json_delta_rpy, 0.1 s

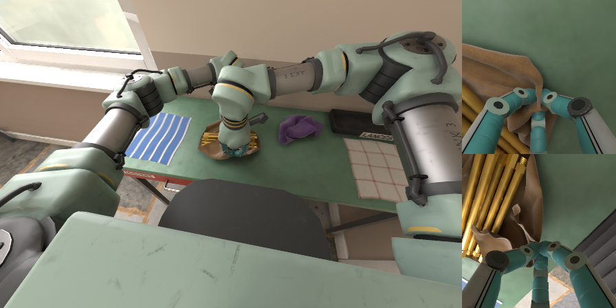R 383 52 830, 9 1 -100, -99 -11 -9, 0, tips 0 -7 147, 7 3 149, -2 4 148. L 595 102 757, 3 0 -100, 99 12 3, 0, tips 0 6 147, 7 -6 148, -7 -5 147. Base. Head 10 56. Camera 96 13 1248, 55 10 -83, 17 -99 0

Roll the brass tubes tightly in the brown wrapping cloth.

{"right": {"position": {"x": 4.9, "y": 0.7, "z": 4.7}, "rotation": {"roll": 0.2, "pitch": -1.0, "yaw": 0.0}, "grip": 0.37}, "left": {"position": {"x": 2.6, "y": 0.3, "z": 2.0}, "rotation": {"roll": -0.1, "pitch": 0.8, "yaw": 0.0}, "grip": 0.32}}
